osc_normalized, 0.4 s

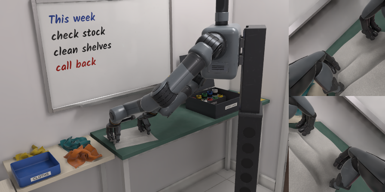R 476 36 17, 1 0 -100, 86 -51 1, 37, tips 13 11 124, 25 64 125, 6 64 125, -14 64 121. L 593 179 17, 2 -1 -100, -71 71 -2, 36, tips 14 -11 124, 25 -65 125, 6 -63 124, -14 -64 121. Base. Camera -102 1509 740, 34 -89 -30, -94 -34 -5

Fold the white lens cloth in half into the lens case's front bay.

[-0.003, 0.003, 0.013, 0.000, 0.000, 0.000, 0.62, 0.000, 0.000, 0.000, 0.000, 0.000, 0.000, 0.000, 0.000, 0.000, 0.000, 0.000, 0.000, -0.001, -0.002, 0.019, 0.000, 0.000, 0.000, 0.21, 0.000, 0.011, 0.001, 0.000, 0.000, 0.000, 0.000, 0.000, 0.000, 0.000, 0.000, 0.000, 0.000, 0.000, 0.000]
